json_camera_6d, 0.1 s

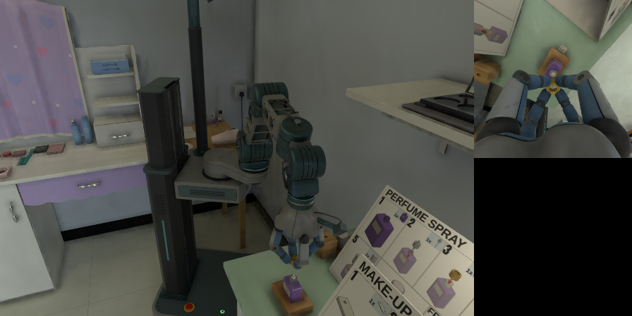R 143 242 793, 1 89 45, -99 5 -9, 19, tips 0 -19 156, 19 0 157, 0 19 157, -19 0 157. Base. Camera 731, -1 -89 -45
{"arm": {"position": [0.143, 0.242, 0.793], "rotation": [0.105, 0.450, -0.887, -0.994, 0.055, -0.090], "gripper": 0.019, "thumb": [0.000, -0.019, 0.156], "index": [0.019, 0.000, 0.157], "middle": [0.000, 0.019, 0.157], "ring": [-0.019, 0.000, 0.157]}, "base": [0.000, 0.000, 0.000]}

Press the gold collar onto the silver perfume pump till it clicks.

{"arm": {"position": [0.144, 0.248, 0.795], "rotation": [0.105, 0.449, -0.888, -0.994, 0.055, -0.089], "gripper": 0.005, "thumb": [0.000, -0.006, 0.149], "index": [-0.004, 0.000, 0.144], "middle": [0.000, -0.004, 0.144], "ring": [0.005, 0.000, 0.144]}, "base": [0.000, 0.000, 0.000]}
